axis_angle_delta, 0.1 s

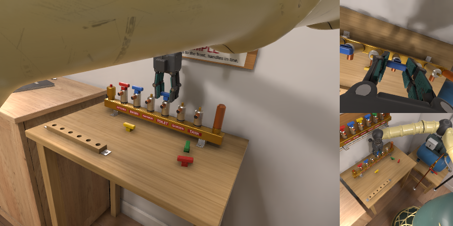R 781 95 902, 12 3 -99, 28 -96 0, 45. Camera 283 -379 1131, 68 61 -40, 70 -71 9

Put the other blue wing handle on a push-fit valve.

position: 0.0 0.0 -0.2; rotation: -0.21 0.86 0.46 0.2; gripper: 3.6
